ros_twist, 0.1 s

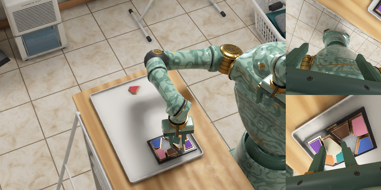R 526 -127 48, 0 -1 -100, 84 -55 0, 35. L 330 115 300, 0 0 -100, 0 -100 0, 110. Camera 1222 577 1530, -39 -50 -77, -76 65 -4

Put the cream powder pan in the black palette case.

right_twist: {linear: {x: -0.004, y: 0.011, z: -0.002}, angular: {x: 0.02, y: -0.07, z: 0.07}}
right_gripper: {position: 0.030}
left_twist: {linear: {x: 0.000, y: 0.000, z: 0.000}, angular: {x: 0.00, y: 0.00, z: 0.00}}
left_gripper: {position: 0.110}
